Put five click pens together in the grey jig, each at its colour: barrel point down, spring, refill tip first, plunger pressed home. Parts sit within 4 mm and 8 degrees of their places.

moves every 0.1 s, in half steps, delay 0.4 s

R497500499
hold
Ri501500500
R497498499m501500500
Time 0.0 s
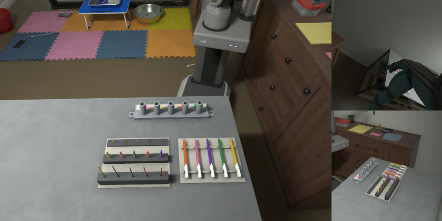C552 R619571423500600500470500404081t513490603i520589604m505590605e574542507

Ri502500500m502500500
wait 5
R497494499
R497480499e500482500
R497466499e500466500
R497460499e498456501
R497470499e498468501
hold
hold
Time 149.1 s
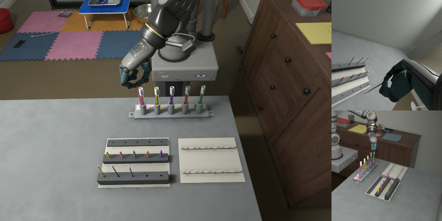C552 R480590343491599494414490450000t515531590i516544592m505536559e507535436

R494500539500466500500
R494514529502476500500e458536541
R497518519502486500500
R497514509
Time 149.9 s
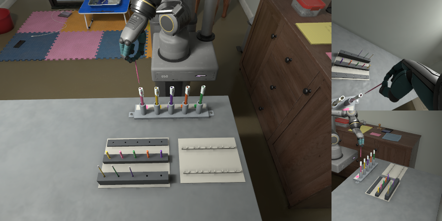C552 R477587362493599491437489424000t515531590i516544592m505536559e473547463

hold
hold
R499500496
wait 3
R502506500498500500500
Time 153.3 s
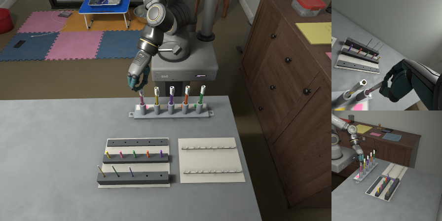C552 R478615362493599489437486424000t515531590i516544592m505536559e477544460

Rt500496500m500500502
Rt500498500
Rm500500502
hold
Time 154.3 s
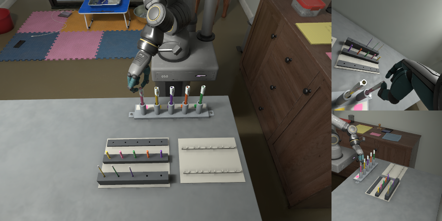C552 R478615362492599489437486424007t515525590i515553592m505536562e477544460

R497488413502526500500
R498496417502524500500
R495504426502522500500
R495498436500520500500
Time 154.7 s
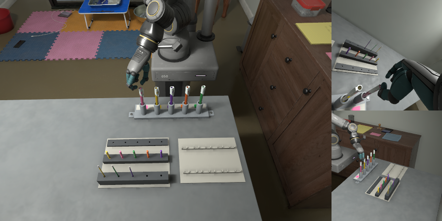C552 R477610360492599489435486425007t515525590i515553592m505536562e478543459

R495490440496518501500
R495490442494516503500e637526427
R494502446498514500500e579530430
R496508446500514500500
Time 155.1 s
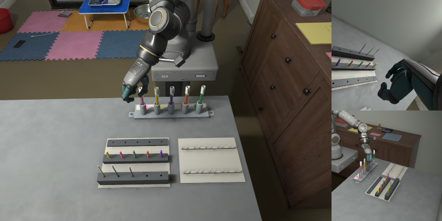C552 R477610346492599493424489436007t515525590i515553592m505536562e495536441

R496504430500520498500
R494504406502528498500
R493506388502534498500
R493512384502534498500
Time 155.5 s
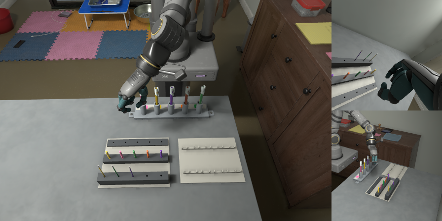C552 R476609336490599492418487444007t515525590i515553592m505536562e522538427

R495522400500528498500
R496534418500520498500
R496544444498512500500
R497546464
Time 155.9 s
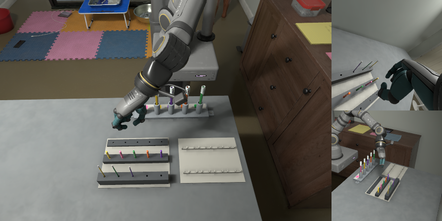C552 R475609318490599496409489461007t515525590i515553592m505536562e527553403

R497534482
R499516492
hold
R500500500500500500500
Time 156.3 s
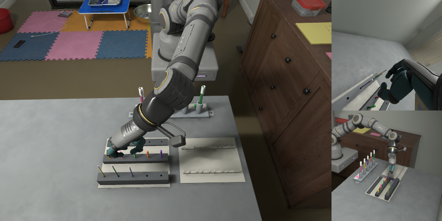C552 R475615305490599497405490472007t515525590i515553592m505536562e524564392

hold
hold
R498498500
hold
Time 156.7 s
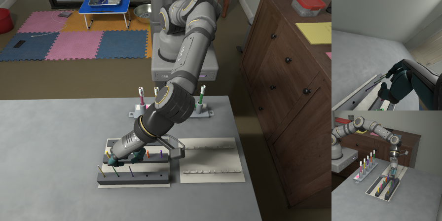C552 R474620303490599497404489472007t515525590i515553592m505536562e523568390

hold
R498498500
R498498502
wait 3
R499512494
R501522490
R501528490
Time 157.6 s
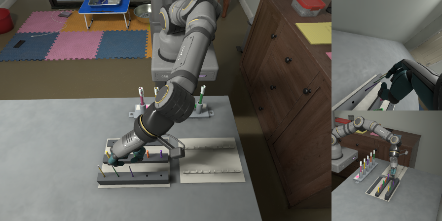C552 R474619303490599497404489472007t515525590i515553592m505536562e524567390

R501524494
R500516498
R500510500
hold
hold
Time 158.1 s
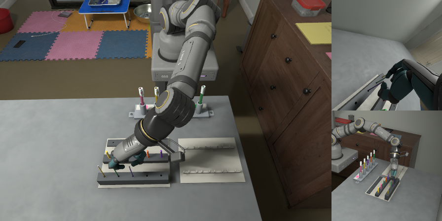C552 R474622301489599497404489472007t515525590i515553592m505536562e523570388

hold
Rt500503500i500497500
Rt500505500i500495500
Ri501495500
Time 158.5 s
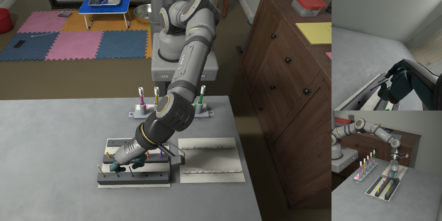C552 R475625301490599497404489472007t515525590i515553592m505536562e523571388

Ri501494500
Rt500502500i501494499
Rt500502500i500495499
Rt500503500i500496499
Rt500504500
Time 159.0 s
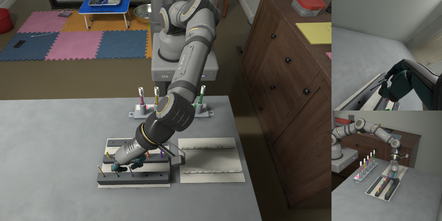C552 R475625301490599497404489472000t515530590i515549592m505536562e523571388

Rt500500499i500499499
Rm500500498
hold
Rt500502499i500498499m500500498
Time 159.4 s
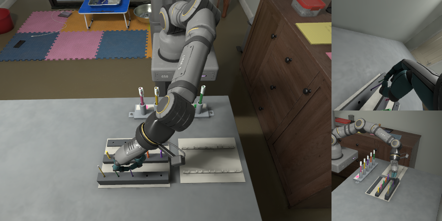C552 R475625301490599497404489472000t515531591i516544592m505536562e523571388

Ri500498500
Rm500500499
hold
hold
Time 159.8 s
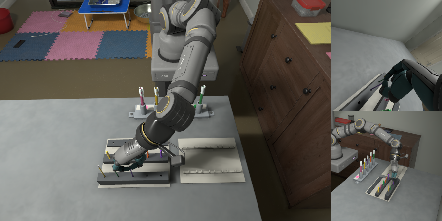C552 R475625301490599497404489472000t514531590i516544591m505536561e523571388

R498480500
R498462500
R498444500
R500436502
R501432506
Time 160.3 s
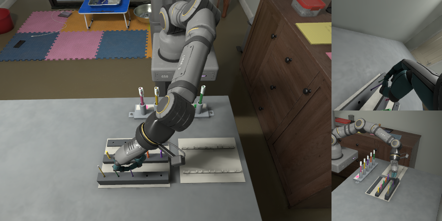C552 R475625301490599497404489472000t514532590i516543592m506536560e523571388

R504432514500498500500
R516438538500494500500
R530442566500488500500
R542446591500486500500
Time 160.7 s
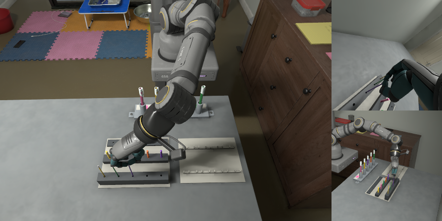C552 R475617301490599497405489472000t514532590i516543592m506536559e522568389

R546450602500484500500
R546452608502482500500
R546454608502482500500
R546454606502484500500
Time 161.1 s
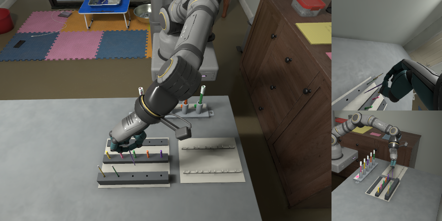C552 R477605307490599496406489469000t514532590i516543592m506536559e525559396

R544456603502484500500
R538466591504486499500
R532474580504486499500e322486565
R529474571502486500500t501501500e339510544
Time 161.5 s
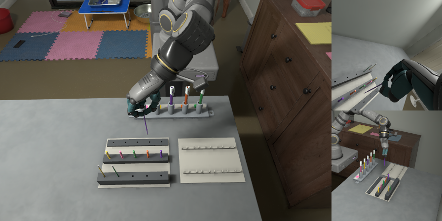C552 R486596326490599494410489459000t514532590i516543592m506536559e527543419

R529470571500480500500e363524543
R532470576500470500500e382534548
R528478569500462500500e400538547
R522486555498460500500e417538541
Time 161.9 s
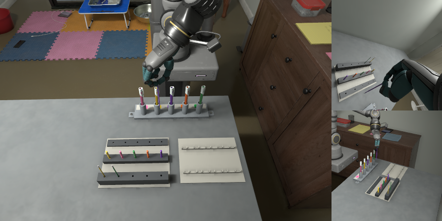C552 R494590343491599495414490450000t514532590i516543592m506536559e504535437

R516502540500466500500e440532531
R512516529500476500500e459526520
R509518519502486500500
R503512508
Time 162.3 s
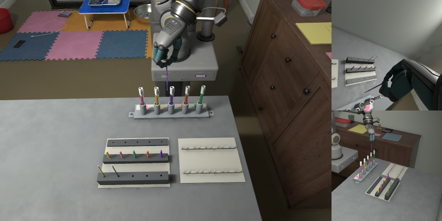C552 R500585356492599493424490436000t515531590i516543592m506536559e481540445

R500504502
hold
hold
R500500498
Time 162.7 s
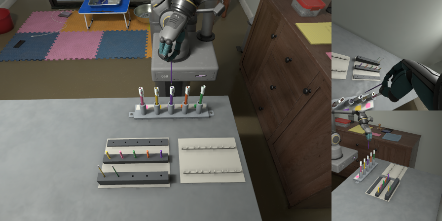C552 R502587362493599491436489424000t515531590i516543592m506536559e472545450

hold
hold
R499502496
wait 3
R502506502498500502500
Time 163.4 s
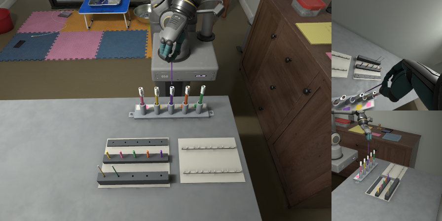C552 R503588363494599492437490423000t515531590i516543592m506536559e471546450

R503512504499500504500
R501516504
R500520502
R500524500
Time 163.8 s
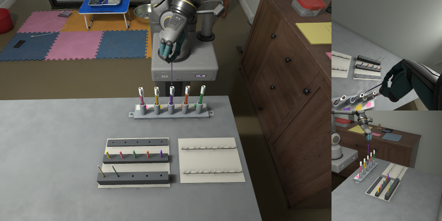C552 R503588362494599492437490423000t515531590i516543592m506536559e472545450

R500526500
R498520498
R498510498
hold
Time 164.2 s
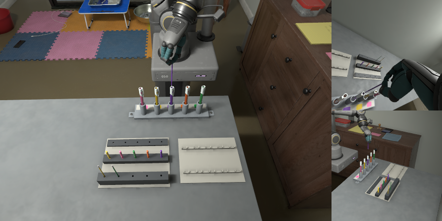C552 R503591363492599491437488423000t515531590i516543592m506536559e472545450

hold
hold
R500526498e497500496
R500554498e501498494
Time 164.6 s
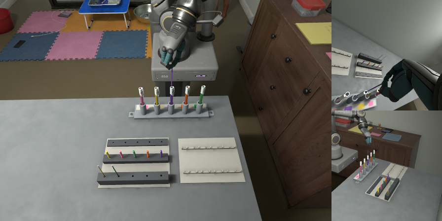C552 R503594363492599491437488423000t515531590i516543592m506536559e472545451

R500576498e509494491
R500578498e515490490
R498572498
R498560498
R498542500
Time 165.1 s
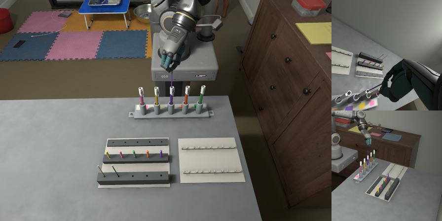C552 R503598363492599491437488423000t515531590i516543592m506536559e473545450

R500526500
R500512498
hold
hold
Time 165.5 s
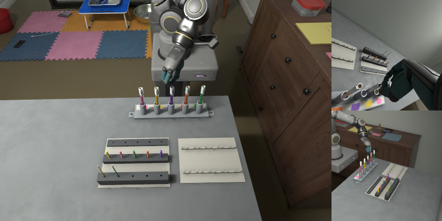C552 R503611363492599491437488423000t515531590i516543592m506536559e476543448

hold
Rt500501500
Rt501500500i500499500
Rt500499500i500501500
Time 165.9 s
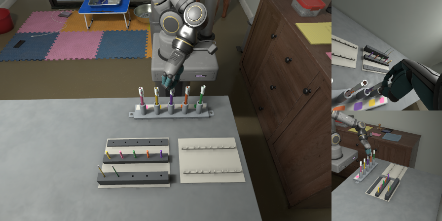C552 R503615363492599491437488423000t515531590i516543592m506536559e478542447

Rt500498500i500502500
Rt500497500i500503500
Rt500497500i500504500
Rt500494500i499508500m500500501
Rt500497500m500500502
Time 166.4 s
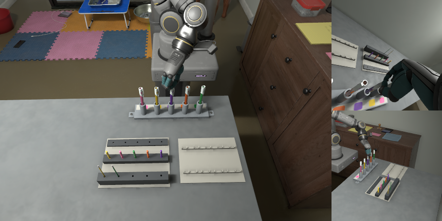C552 R503615363492599491437488423000t515531591i516543592m506536559e478542447

hold
Rm500500502
hold
hold
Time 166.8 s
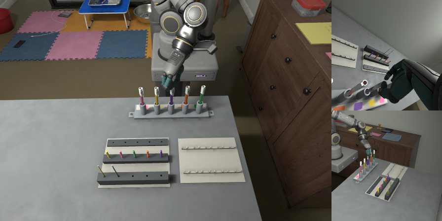C552 R503615363492599491437488423004t515526591i516549592m506536560e478542447

R498490498
R497474496
R487464480500506500500e497502496
R469466452500514500500e521488479
R454480424500522498500e555474460
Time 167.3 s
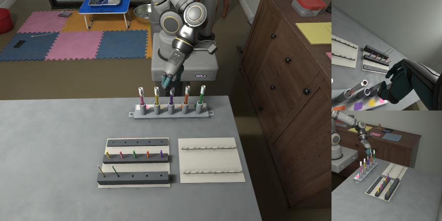C552 R503615363492599491437488423007t515525591i515553592m506536562e478542447

R444494407500528500500e591464444
R444502411500526500500
R453500426498522500500e604478448
R463494441496516501500e558492457
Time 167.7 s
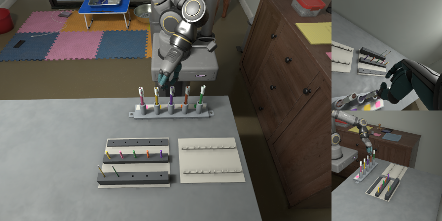C552 R499609358492599492433488427007t515525591i515553592m506536562e478542446

R468494450496514501500e499508454
R466498448498514500500
R456504432500520500500
R445506413500526500500
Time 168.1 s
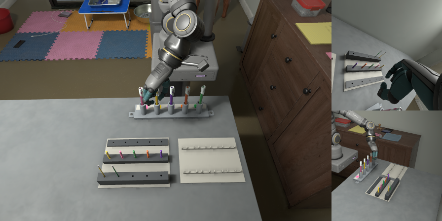C552 R490610344491599494423489438007t515525591i515553592m506536562e495536437

R439508402500528500500
R437508400500530500500
R437504400498530500500
R439508404498528500500e489592400
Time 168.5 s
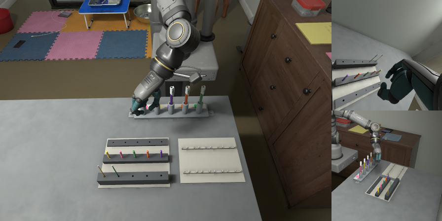C552 R482609331491599494415489448007t515525591i515553592m506536562e486542421

R445520417498522500500e491596410
R456534434500518500500e500588429
R469544454e501568451
R482544472e496550472
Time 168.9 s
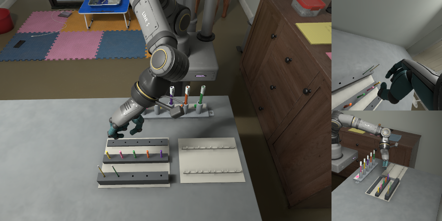C552 R472610315490599496408489463007t515525591i515553592m506536562e482553407

R490532487
hold
R498502498498500500500
hold
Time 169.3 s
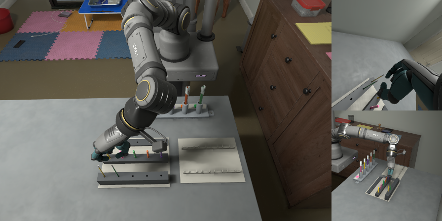C552 R465617304490599498405490472007t515525591i515553592m506536562e482569393

hold
hold
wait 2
R500498502
hold
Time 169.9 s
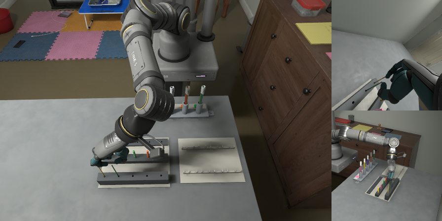C552 R464620302490599497405489472007t515525591i515553592m506536562e481572391

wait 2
R496512499
R493524497
R493530497
R498524498
R500516500
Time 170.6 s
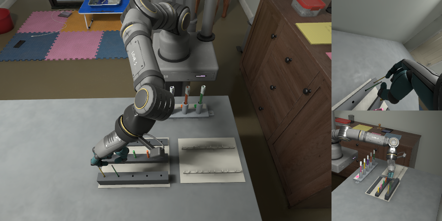C552 R464619303490599497405489472007t515525591i515553592m506536562e481572392

R500510500
hold
hold
hold
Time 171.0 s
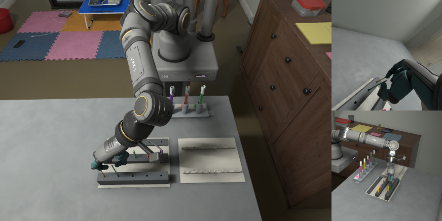C552 R464624302490599497405489472007t515525591i515553592m506536562e480574391

Rt500503500i500497500
Rt500506500i501495500
hold
Ri501495500
Rt499503500i500495500
Rt500502500i500495500
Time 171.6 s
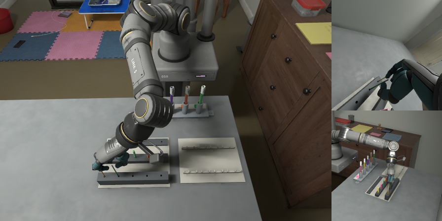C552 R464625302490599497405489472006t515526591i515552592m506536562e480574391

Rt500503499i500496499
Rt500500499i500499499
Ri500499499m500500499
Rt500500499m500500498
